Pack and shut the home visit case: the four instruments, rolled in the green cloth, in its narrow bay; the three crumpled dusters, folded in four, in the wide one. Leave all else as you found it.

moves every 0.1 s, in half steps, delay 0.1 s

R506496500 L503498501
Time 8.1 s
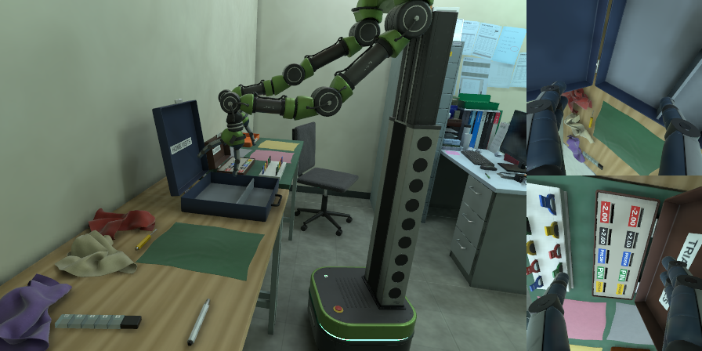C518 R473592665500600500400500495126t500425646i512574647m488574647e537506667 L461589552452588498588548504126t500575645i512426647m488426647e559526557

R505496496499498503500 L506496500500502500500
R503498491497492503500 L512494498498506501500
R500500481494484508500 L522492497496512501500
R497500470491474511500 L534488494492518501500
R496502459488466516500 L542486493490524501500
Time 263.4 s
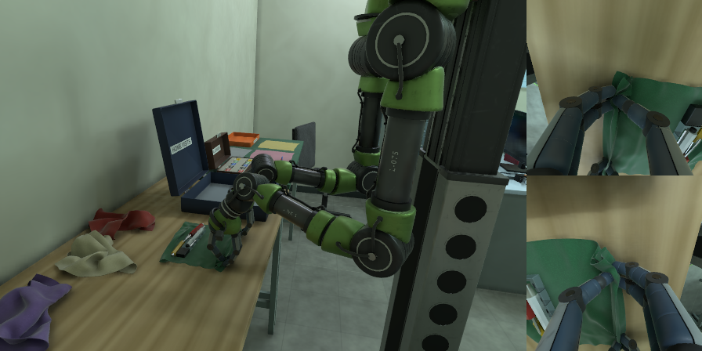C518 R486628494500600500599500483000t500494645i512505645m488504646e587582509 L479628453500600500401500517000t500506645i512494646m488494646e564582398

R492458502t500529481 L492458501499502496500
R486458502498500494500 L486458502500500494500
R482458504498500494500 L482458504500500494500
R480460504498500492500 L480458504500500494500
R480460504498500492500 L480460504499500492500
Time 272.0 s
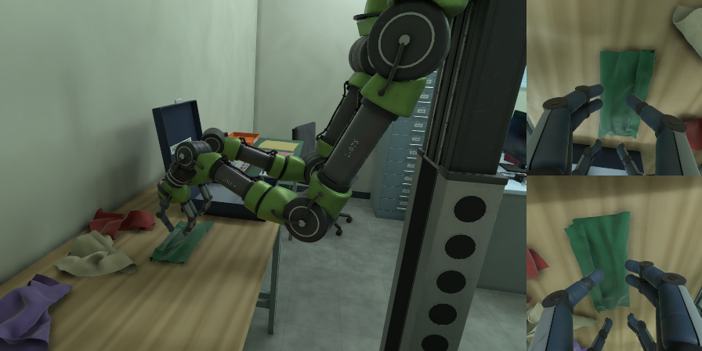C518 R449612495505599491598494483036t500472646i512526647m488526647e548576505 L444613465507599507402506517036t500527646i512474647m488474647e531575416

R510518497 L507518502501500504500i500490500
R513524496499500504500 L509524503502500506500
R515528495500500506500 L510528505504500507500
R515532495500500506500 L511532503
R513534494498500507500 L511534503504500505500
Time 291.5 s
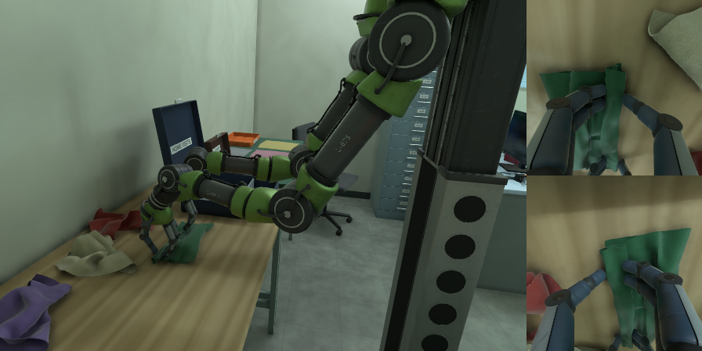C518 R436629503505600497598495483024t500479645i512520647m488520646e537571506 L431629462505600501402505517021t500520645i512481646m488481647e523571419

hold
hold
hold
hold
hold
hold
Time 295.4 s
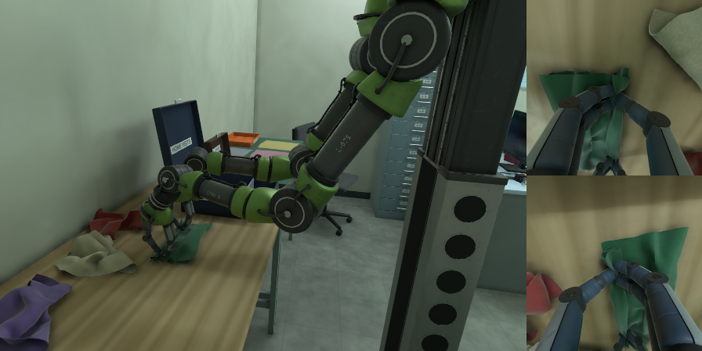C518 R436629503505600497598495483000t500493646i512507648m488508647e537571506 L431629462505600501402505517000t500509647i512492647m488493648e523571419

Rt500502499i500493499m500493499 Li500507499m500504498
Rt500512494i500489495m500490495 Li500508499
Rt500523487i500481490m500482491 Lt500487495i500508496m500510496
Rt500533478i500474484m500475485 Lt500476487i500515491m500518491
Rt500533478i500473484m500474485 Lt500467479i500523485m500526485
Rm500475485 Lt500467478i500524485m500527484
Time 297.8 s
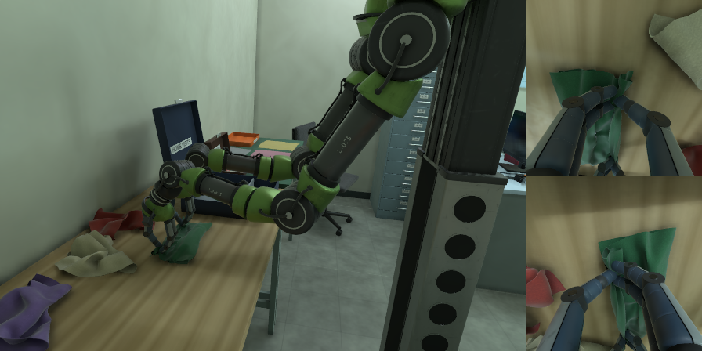C518 R437625503505600497598495483000t500495646i512505648m488504647e539572506 L433625461505600501402505517000t500507646i512495646m488495647e525572418

R514464498 L510464497
R512468498 L508468498
R510474497 L508476498
R506482498502500499500 L506482500
hold
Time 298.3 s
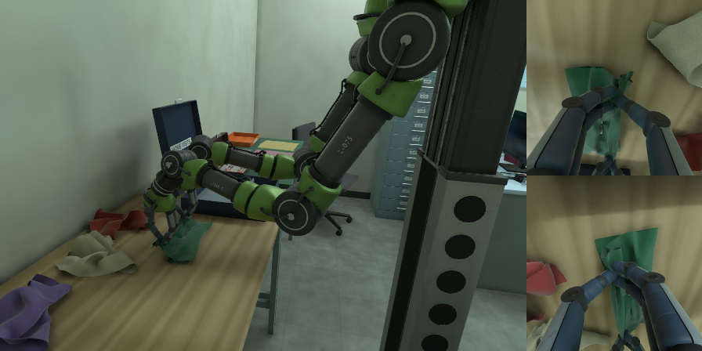C518 R439618502505600497598495483000t500495646i512505648m488504647e540573506 L434618461505600501402505517000t500507646i512495646m488495647e525572418

hold
hold
hold
hold
hold
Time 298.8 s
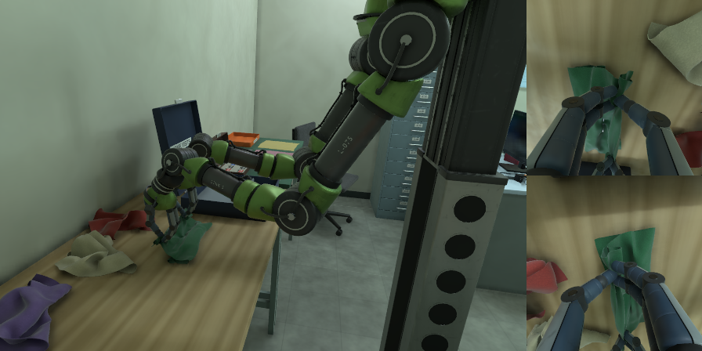C518 R439618502505600498598495483000t500495646i512505648m488504647e540572505 L434618461505600501402505517000t500507646i512495646m488495647e525572418

hold
hold
hold
hold
hold
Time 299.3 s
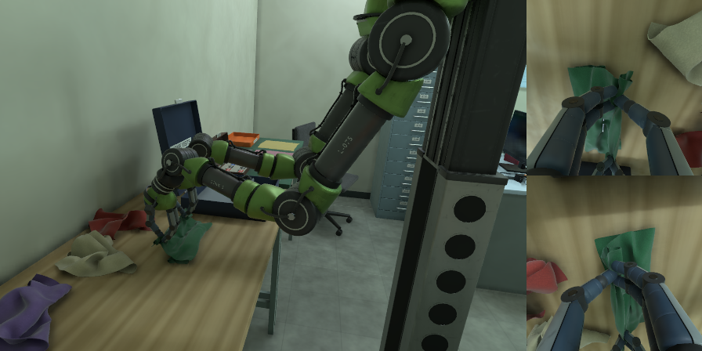C518 R439618502505600498598495483000t500495646i512505648m488504647e540572505 L434618461505600501402505517000t500507646i512495646m488495647e525572418

hold
hold
hold
hold
hold
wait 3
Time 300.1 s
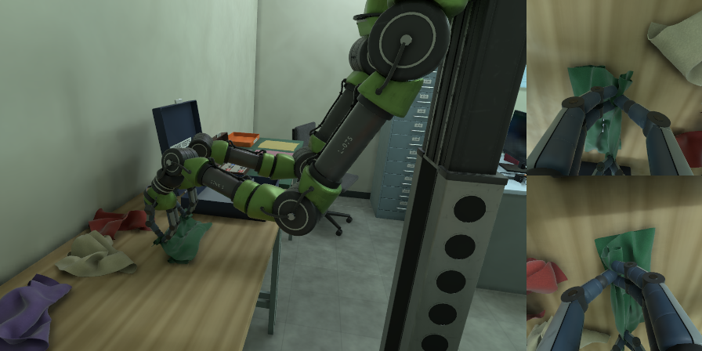C518 R439618502505600498598495483000t500495646i512505648m488504647e540572505 L434618461505600501402505517000t500507646i512495646m488495647e525572418

hold
hold
hold
hold
hold
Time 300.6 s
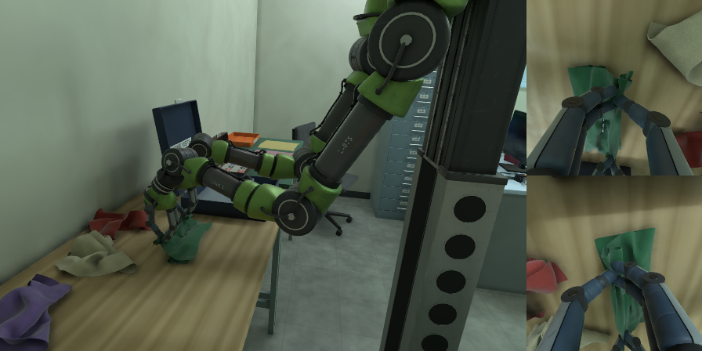C518 R439618502505600498598495483000t500495646i512505648m488504647e540572505 L434618461505600501402505517000t500507646i512495646m488495647e525572418

hold
hold
hold
hold
hold
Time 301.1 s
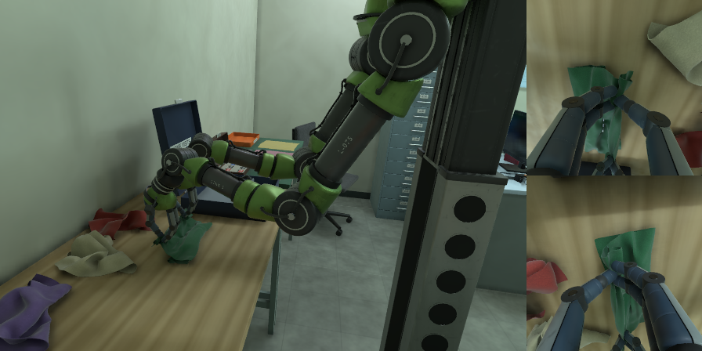C518 R439618502505600498598495483000t500495646i512505648m488504647e540572505 L434618461505600501402505517000t500507646i512495646m488495647e525572418

hold
hold
hold
hold
hold
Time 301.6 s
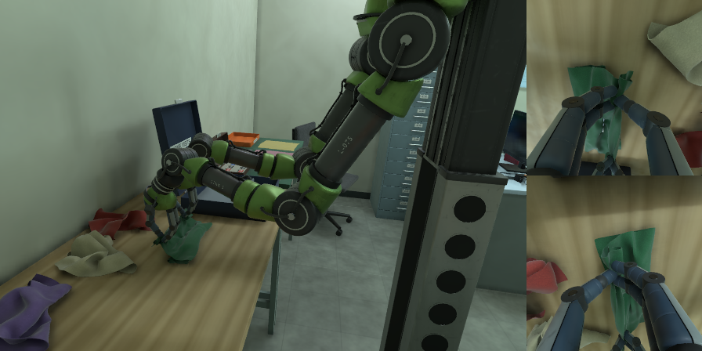C518 R439618502505600498598495483000t500495646i512505648m488504647e540572505 L434618461505600501402505517000t500507646i512495646m488495647e525572418

hold
hold
hold
hold
hold
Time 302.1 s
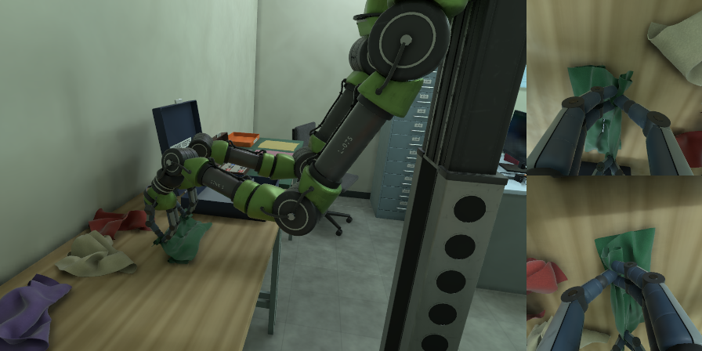C518 R439618502505600498598495483000t500495646i512505648m488504647e540572505 L434618461505600501402505517000t500507646i512495646m488495647e525572418

hold
hold
hold
hold
hold
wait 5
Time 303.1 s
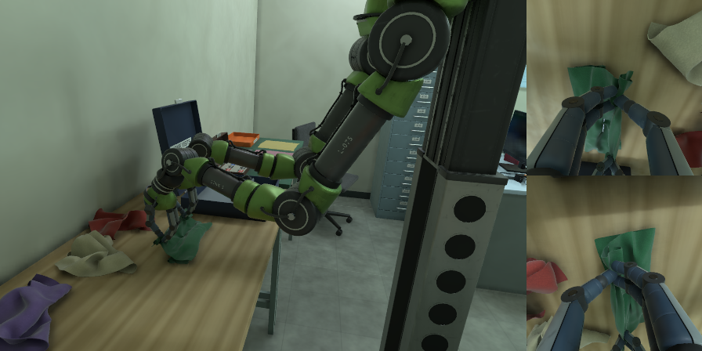C518 R439618502505600498598495483000t500495646i512504648m488504647e540572505 L434618461505600501402505517000t500507646i512495646m488495647e525572418

hold
hold
hold
hold
hold
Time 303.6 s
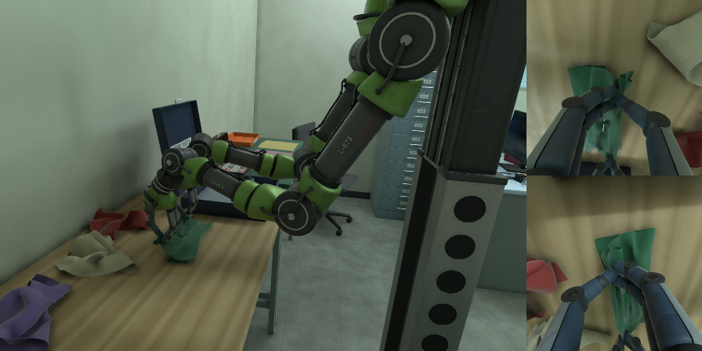C518 R439618502505600498598495483000t500495646i512504648m488504647e540572505 L434618461505600501402505517000t500507646i512495646m488495647e525572418

R504496499 L502496499
R506492500 L504494499
R510488499499500498500 L508488498499500498500
R513484500 L510484499
R515480500 L513480500
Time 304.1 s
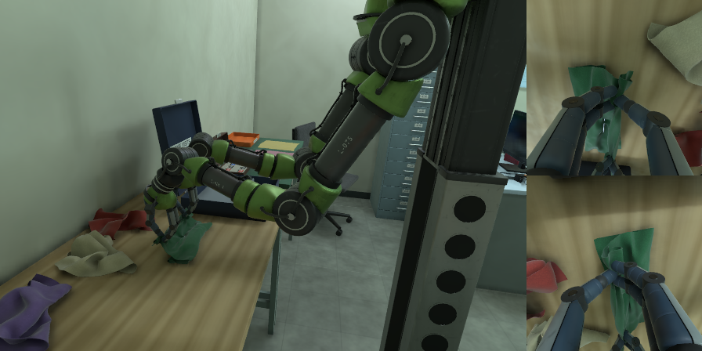C518 R440617502505600498598495483000t500495646i512504648m488504647e540573505 L435617461505600501402505517000t500507646i512495646m488495647e525572418

R516476499499500498500 L515476500499500498500
R516476499499500496500 L516474499499500496500
R518474498 L516474499
R519476500499500496500 L516474499501500496500
R521476500499500496500 L518476498501500496500
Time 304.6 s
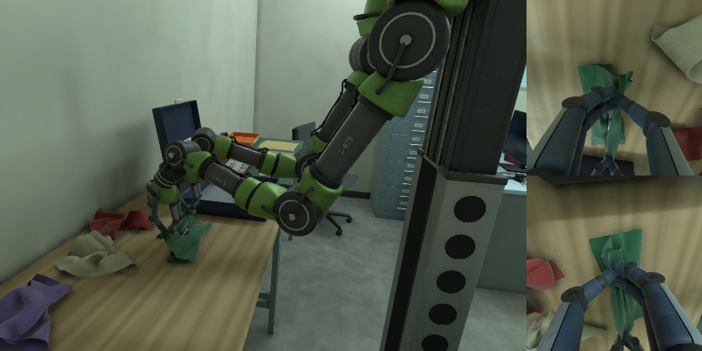C518 R443613502507600497598493483000t500495646i512504648m488504647e541573506 L437613461507600500402507517000t500507646i512495646m488495647e526573418

R523478499 L520478498
R522478497501500496500 L522480497499500496500
R524480497500500494500 L524482497499500496500
R524480497 L524482497498500494500
R527482498498498494500 L524482497
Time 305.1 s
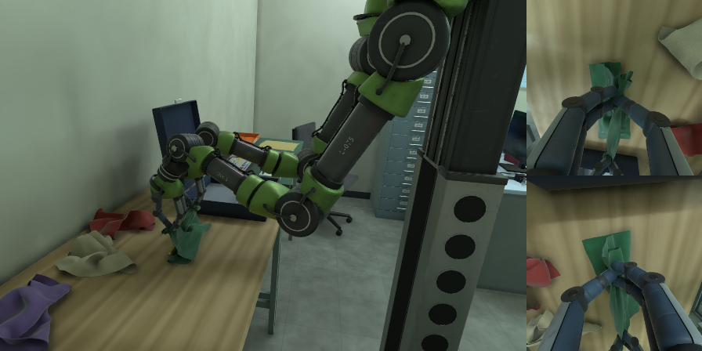C518 R447608502509599497598490483000t500495646i512504648m488504647e542574506 L441608461510600500402510517000t500507646i512495646m488495647e527573418

R527482498 L524480497498500494500
R525484498499500496500 L524482497
R522484497501500496500 L520484498499500496500
R516488497 L516488499
R512490498 L512492498
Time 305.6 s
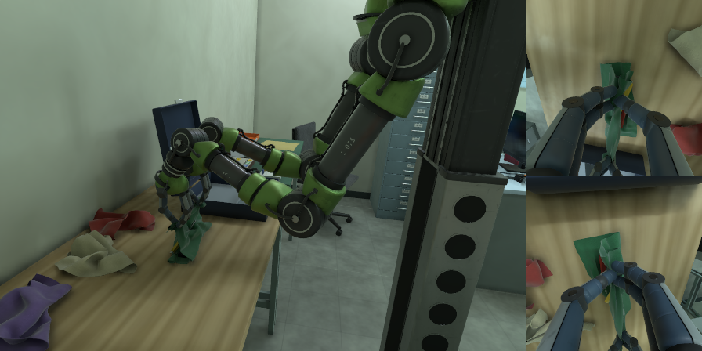C518 R452605501512599496598487483000t500495646i512504648m488504647e544574506 L446605460513599499402513517000t500507646i512495646m488495647e528574418

hold
hold
hold
hold
hold
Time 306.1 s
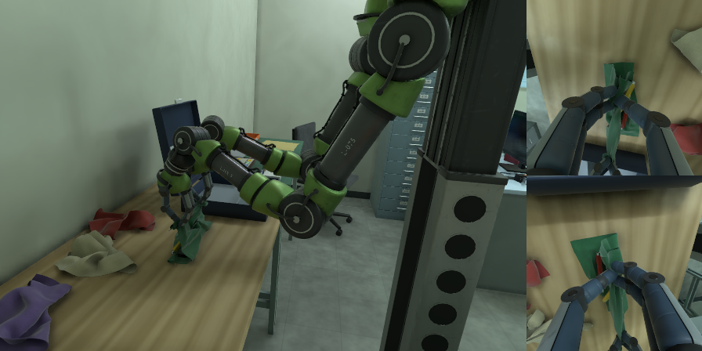C518 R453604501513599496598486484000t500495646i512504648m488504647e544575506 L447604460514599499402514517000t500507646i512495646m488495647e528574418

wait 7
L502498499
hold
hold
hold
hold
hold
R506498498 L506498498
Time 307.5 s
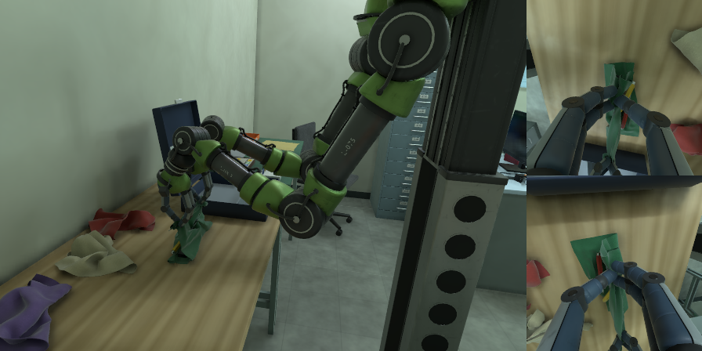C518 R453604501514599496598486484000t500495646i512504648m488504647e544575506 L447604460514599499402514517000t500507646i512495646m488495647e528574418

R510498499 L508498498
R518498496 L516498497
R524498497 L524498497
R532498494 L530498495
R538500494 L534498494
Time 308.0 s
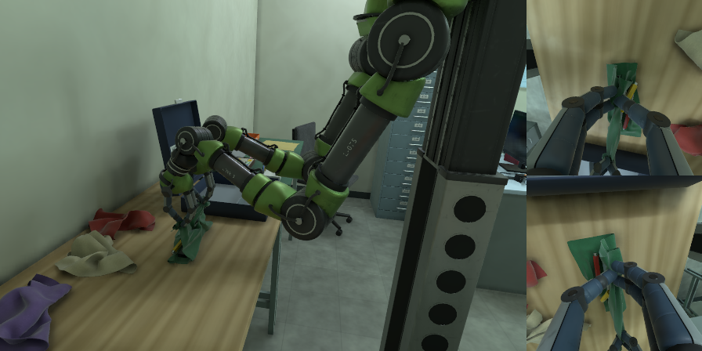C518 R455604501513599496598486484000t500495646i512504648m488504647e546575506 L449604460514599499402514517000t500507646i512495646m488495647e530574417

R540500494 L537500492
R542502493 L540502494
R539504492 L538504494
R539508492 L538508494
R537512492 L536512493
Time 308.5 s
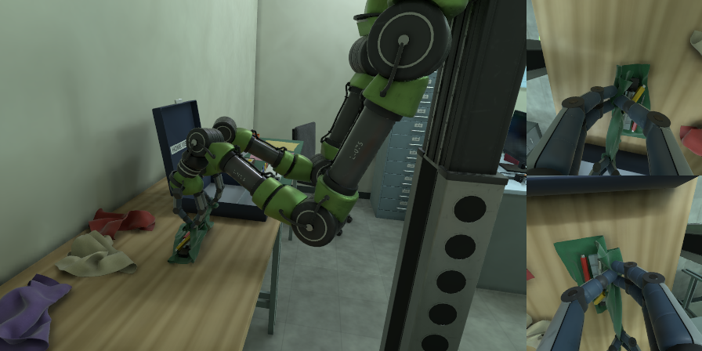C518 R463605500513599496598486484000t500495646i512504648m488504647e553578505 L456605459514599499402514517000t500507646i512495646m488495647e535577415

R538514494 L536516493
R536518495 L536516493
R536518495 L536518495
R536520493 L536520495
R536520493 L536520493
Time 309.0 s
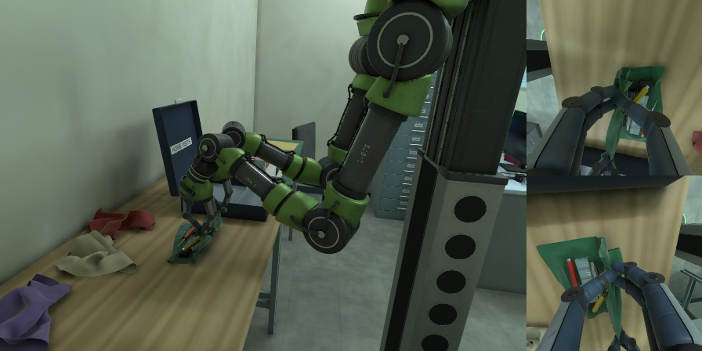C518 R470608498513599496598486484000t500495646i512504648m488504647e560580506 L463608458514599499402514517000t500507646i512495646m488495647e541579412

R534520494 L534522494
R534522494 L534522494
R532524496 L532524494
R530526497 L530526495
R530526495 L530528495
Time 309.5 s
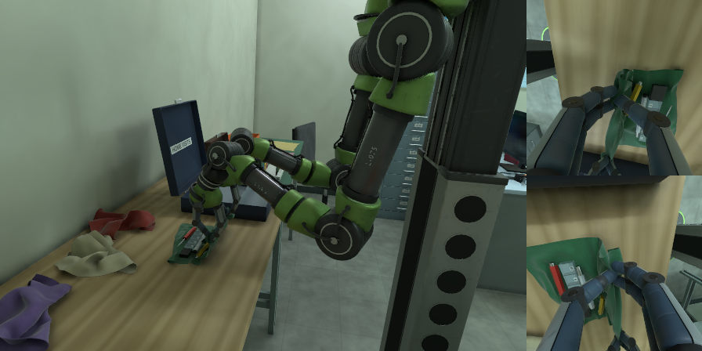C518 R477613497514599496598486484000t500495646i512504648m488504647e567581506 L470613456514599499402514517000t500507646i512495646m488495647e548580409

R530528495 L530528495
R530528495 L530528495
R528528495 L528526495
R528528495 L528528495
R526530496 L526528496
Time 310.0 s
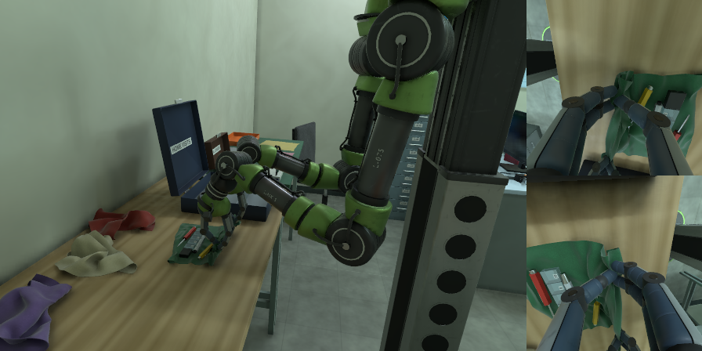C518 R482618496513599496598486484000t500495646i512504648m488504647e574582507 L475619455514599499402514517000t500507646i512495646m488495647e553581405

R526532496 L526532496
R523532495 L523532495
R522530495 L522530495
R520526496 L520526496
R516518497 L516520497
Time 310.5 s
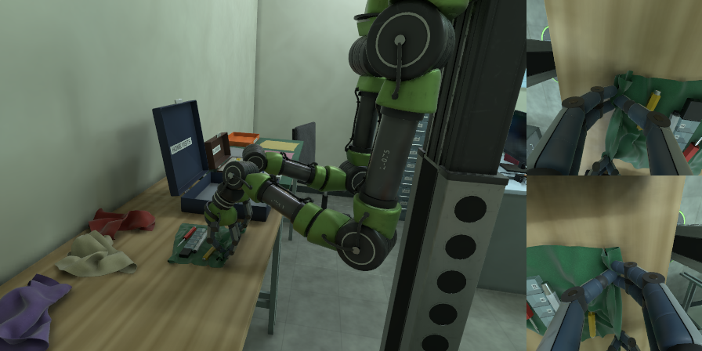C518 R487625495514599496598486484000t500495646i512504648m488504647e580582508 L480625455514599499402514517000t500507646i512495646m488495647e558582402

R512512498 L512512498
R506506500 L508506498
L504502499
hold
R502500499
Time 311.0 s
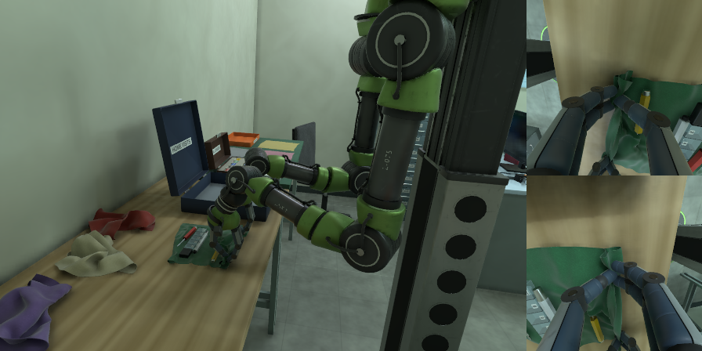C518 R488627495514599496598486484000t500495646i512504648m488504647e582582508 L481627454514599499402514517000t500507646i512495646m488495647e560582401

hold
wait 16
Lt500473483i500519489m500522488
Lt500488492i500506495m500508494
Lt500505499i500492500m500492499
Lt500511500i500488500m500488499
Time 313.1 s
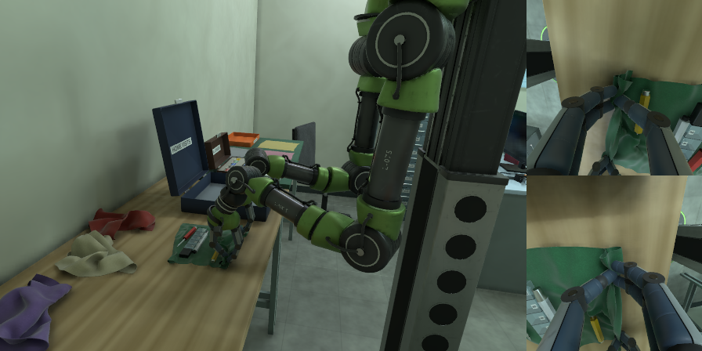C518 R488627495514599496598486484000t500495646i512504648m488504647e582582508 L481627454514599499402514517000t500508645i512495646m488495647e560582401

Lt500512501i500487501m500487500
Li500491501
Lt500503501i500497501m500496501
Lm500500501
Lt500499500i500501500
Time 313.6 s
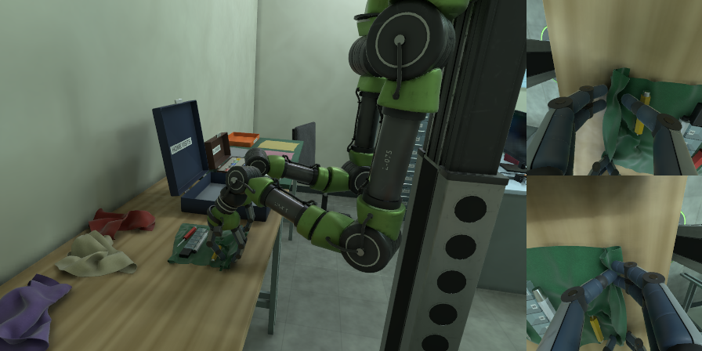C518 R488627495514599496598486484000t500495646i512504648m488504647e582582508 L481627454514599499402514517019t500519646i512482647m488482647e560582401

Lm500501500
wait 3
L502494499t500503500i500497500m500497500
L500488500503500501500t500505500i500495500m500495500
L496478501503498503500
L490472503504498507500
L481472506506496511500
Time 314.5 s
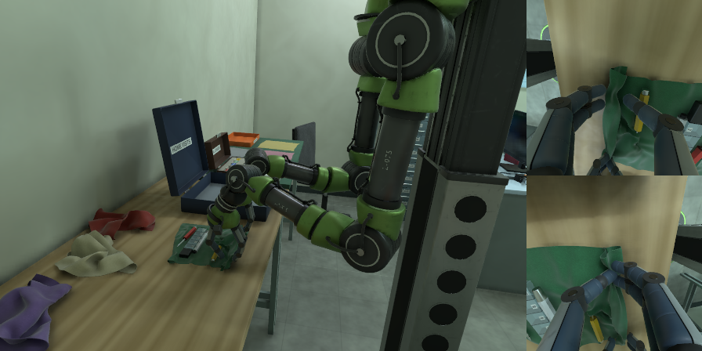C518 R488627495514599496598486484000t500495646i512504648m488504647e582582508 L481626455513599500402513517025t500522646i512479647m488479647e560582401

L471476509506496513500
L464486513505494515500
L461498515504494513500
L465508515504494511500
L472516511503496510500
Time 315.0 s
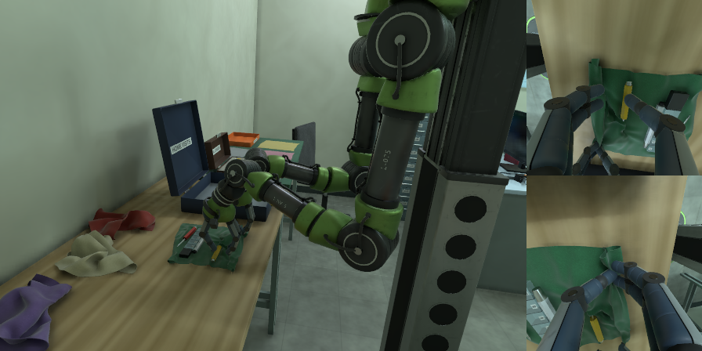C518 R488627495514599496598486484000t500495646i512504648m488504647e582582508 L474622457504600504401504513027t500523646i512478647m488478647e558582403

L483524507
L493528504501498504500
L499530503
L503526501
L502522499
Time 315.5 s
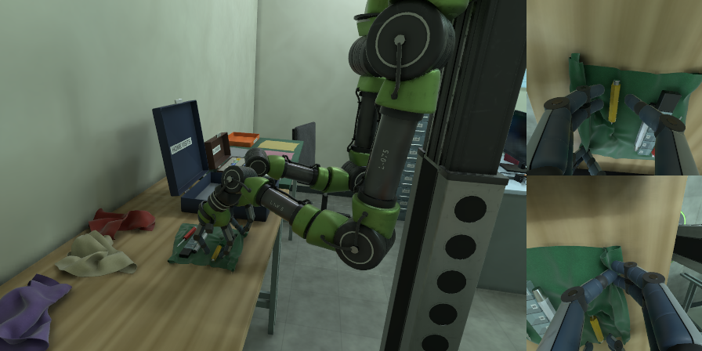C518 R488627495514599496598486484000t500495646i512504648m488504647e582582508 L471627458501600505401500512027t500523646i512478647m488478647e557582403

L502514499
hold
hold
L502500499
L502500499
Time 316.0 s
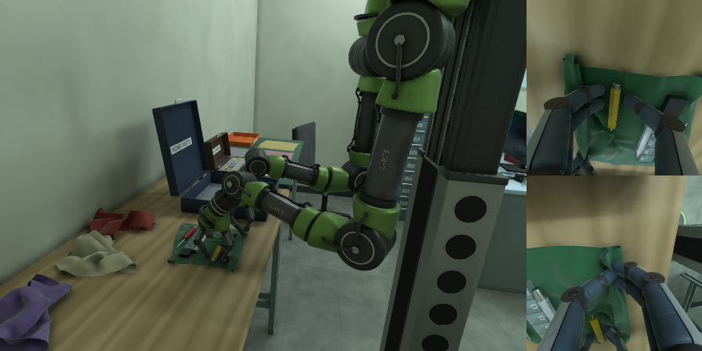C518 R488627495514599496598486484000t500495646i512504648m488504647e582582508 L471630458501600505401500512027t500523646i512478647m488478647e557582403

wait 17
Li500499499
hold
hold
Li500500501
hold
hold
hold
hold
hold
hold
hold
hold
Li500501500
hold
hold
hold
hold
hold
hold
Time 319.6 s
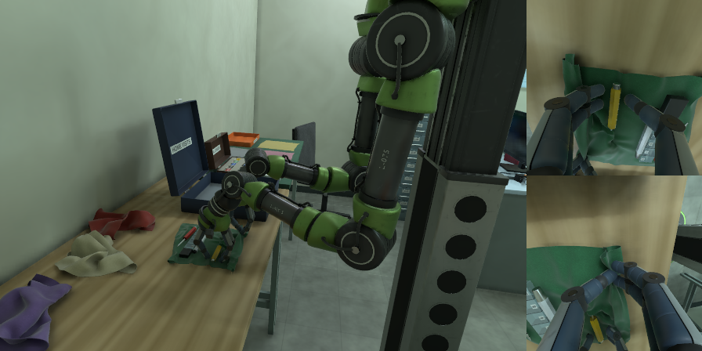C518 R488627495514599496598486484000t500495646i512504648m488504647e582582508 L471630458501600505401500512027t500523646i512478647m488478647e557582403

Li500500499
hold
hold
Li500499500
hold
hold
Li500500501
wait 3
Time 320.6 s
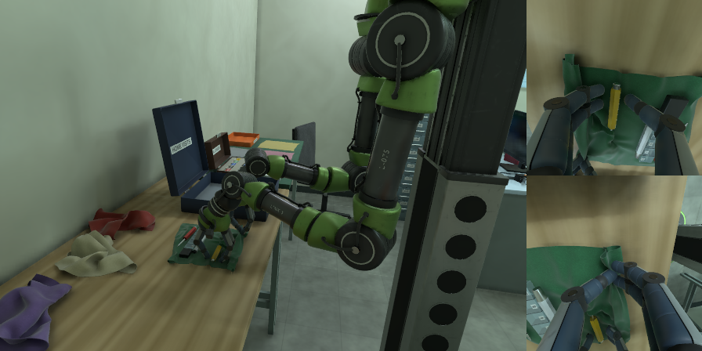C518 R488627495514599496598486484000t500495646i512504648m488504647e582582508 L471630458501600505401500512027t500523646i512478647m488478647e558582403

hold
hold
hold
hold
Li500499500
hold
hold
L501498504
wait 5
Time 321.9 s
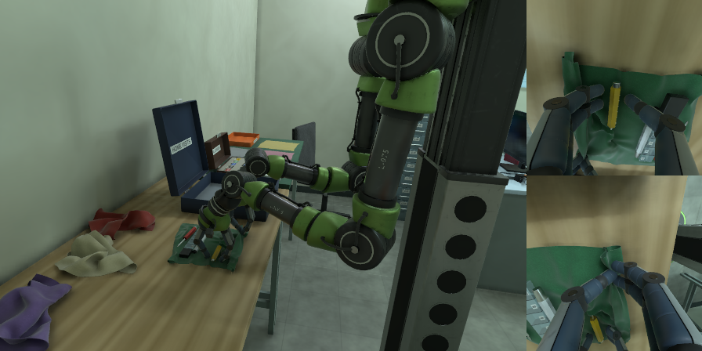C518 R488627495514599496598486484000t500495646i512504648m488504647e582582508 L471630459501600505401500512028t500523646i512478647m488478647e557582403

Lt500496500i500504500m500505500
Lt500495500i500505500
Lt500495500i500505500m500505500
Lt500495500i500505500m500505500
Lt500495500i500505500m500505500
Lt500495500i500505500m500505500
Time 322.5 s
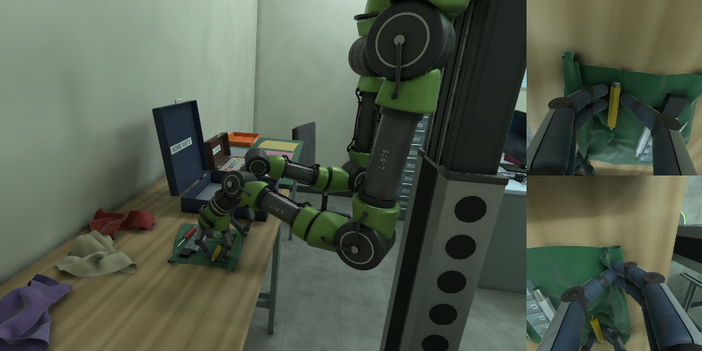C518 R488627495514599496598486484000t500495646i512504648m488504647e582582508 L471630459501600505401500512016t500517646i512483647m488484647e557582403

Lt500495500i500505500m500505500
Lt500499500i500502500m500501500
Lt500494497i500505498m500505498
Lt500489495i500509496m500509496
Lt500485493i500512495m500512495
Lt500486494i500511496
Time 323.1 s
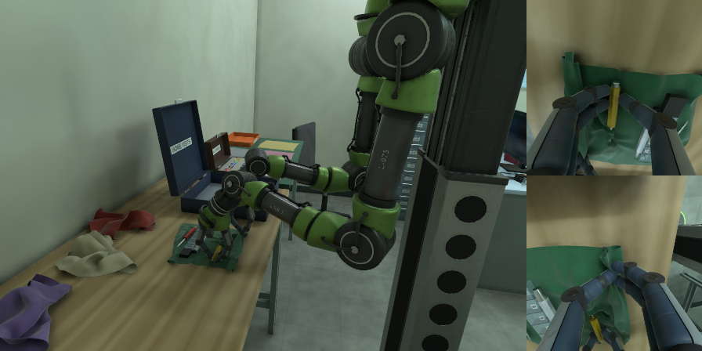C518 R488627495514599496598486484000t500495646i512504648m488504647e582582508 L471630459501600505401500512010t500514645i512487647m488487647e557582403

hold
hold
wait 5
L501498497
L501496496
L502494493
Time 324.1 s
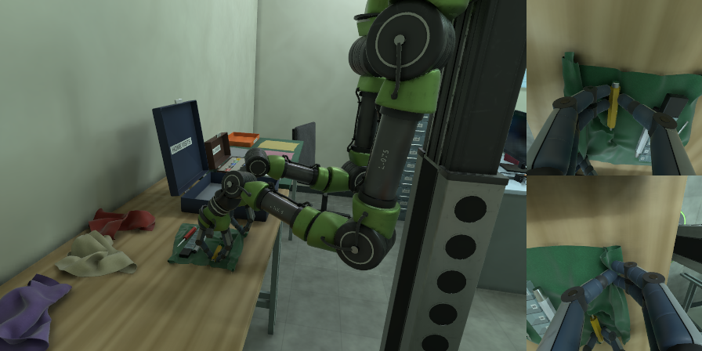C518 R488627495514599496598486484000t500495646i512504648m488504647e582582508 L471630459501600505401500512009t500513645i512487647m488487647e557582403

L501494489
L500494487
L499494484
L498494482
L500496481
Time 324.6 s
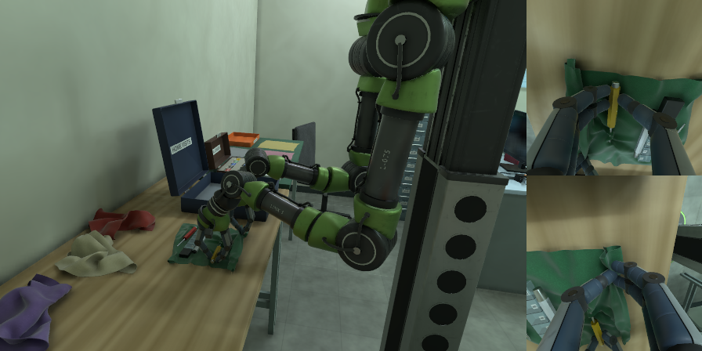C518 R488627495514599496598486484000t500495646i512504648m488504647e582582508 L471629457501600505401500512009t500513645i512487647m488487647e558582402

L500498481
L500498481
L500500479
L500498479
L500500479
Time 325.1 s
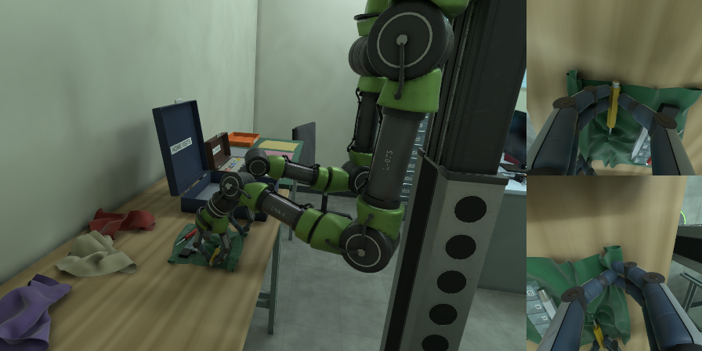C518 R488627495514599496598486484000t500495646i512504648m488504647e582582508 L470629452501600505401500512008t500513645i512487647m488487647e560582401

L500498479
L498498480
L498498480
L498498482
L501500483
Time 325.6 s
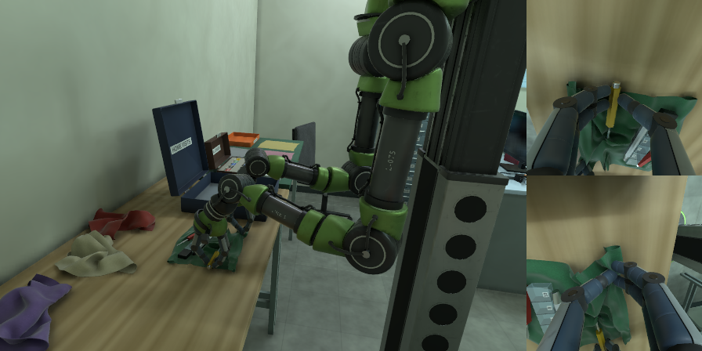C518 R488627495513599496598486484000t500495646i512504648m488504647e582582508 L470628449501600505401500512008t500513645i512487647m488487647e561582400

L500500487
L501500489
hold
hold
hold
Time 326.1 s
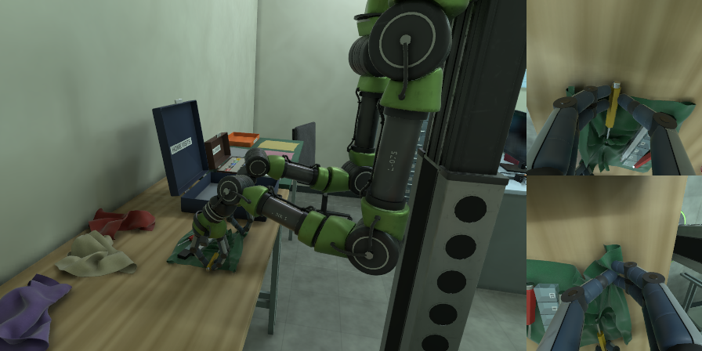C518 R488627495513599496598486484000t500495646i512504648m488504647e582582508 L470629447501600505401500512008t500513645i512487647m488487647e561582400

hold
hold
hold
hold
hold
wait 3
